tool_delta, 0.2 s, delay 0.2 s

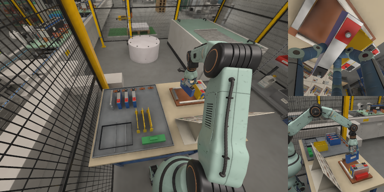R 369 549 579, 23 97 3, 91 -22 35, 17, tips 0 -29 146, 7 8 142, -7 8 142. Base. Camera 705, 0 77 64, 100 0 0

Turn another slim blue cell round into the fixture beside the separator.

R488547532497499526485t500533483i480485481m520485481 B500500500
